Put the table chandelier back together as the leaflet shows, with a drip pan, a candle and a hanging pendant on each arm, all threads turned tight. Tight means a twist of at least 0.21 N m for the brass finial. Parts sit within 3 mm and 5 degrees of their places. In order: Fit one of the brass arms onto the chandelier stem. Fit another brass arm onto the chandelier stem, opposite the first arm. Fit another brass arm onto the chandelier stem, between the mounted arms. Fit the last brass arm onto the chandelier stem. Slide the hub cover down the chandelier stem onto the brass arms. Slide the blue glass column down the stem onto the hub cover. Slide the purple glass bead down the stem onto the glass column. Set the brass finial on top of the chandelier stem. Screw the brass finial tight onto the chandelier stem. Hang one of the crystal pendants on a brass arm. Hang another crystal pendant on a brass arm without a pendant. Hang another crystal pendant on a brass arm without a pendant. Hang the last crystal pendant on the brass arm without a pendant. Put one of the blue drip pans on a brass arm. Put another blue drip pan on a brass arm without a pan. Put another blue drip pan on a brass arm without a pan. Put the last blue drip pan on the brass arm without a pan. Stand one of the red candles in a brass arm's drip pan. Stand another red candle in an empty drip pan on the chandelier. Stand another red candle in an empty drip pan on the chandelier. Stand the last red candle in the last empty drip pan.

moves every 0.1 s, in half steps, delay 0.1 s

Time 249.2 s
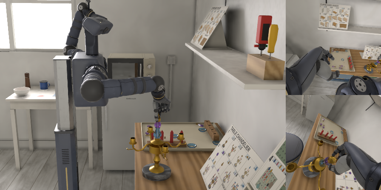C515 R521626625499600498531502595018t514524624i516570625m507545569r490542562l478541556e452575558 L438532791525577441407500462027t515482624i515424625m506456574r490460566l479461559e375570812

Rt485508500i514493500
Rt490509500i509492500
Rt498509500i501492499
Rt506510499i496490498
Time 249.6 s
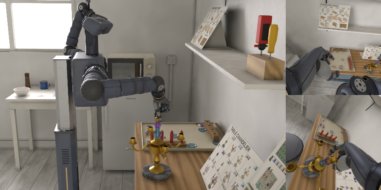C515 R521626625499600498531502595007t498532624i532563625m507545569r490542562l478541556e452575558 L438532791525577441407500462027t515482624i515424625m506456574r490460566l479461559e375570812

Rt509510499i494490497
Rt509506500i495493498
Rt509505500
Rt509505499i494494498
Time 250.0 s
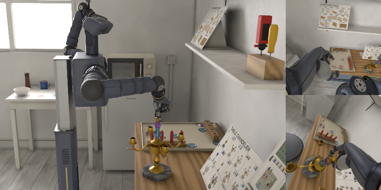C515 R521626625499600498531502595003t501535624i529560625m507545569r490542562l478541556e452575558 L438532791525577441407500462027t515482624i515424625m506456574r490460566l479461559e375570812

Rt511505498i494494497
Rt511506498i493494497
Rt512507498i494493497
Rt512508497i494492497
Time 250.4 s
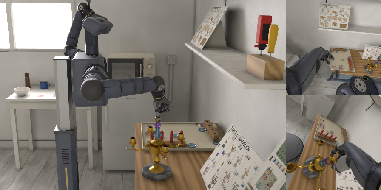C515 R522627625499600498531502595010t506530624i522564625m507545569r490542562l478541556e452575558 L438532791525577441407500462027t515482624i515424625m506456574r490460566l479461559e375570812

Ri495492497
Rt509510497
Rt503500500i497502500
Rt502497500i499505500
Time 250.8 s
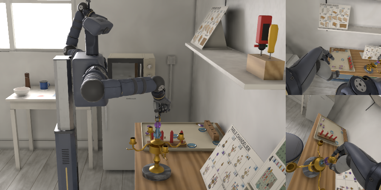C515 R522627625499600498531502595012t513528624i516565625m507545569r490542562l478541556e452575558 L438532791525577441407500462027t515482624i515424625m506456574r490460566l479461559e375570812

Rt500496500
Rt496498500i505502500
Rt489502500i511498500
Rt485506500i514494500
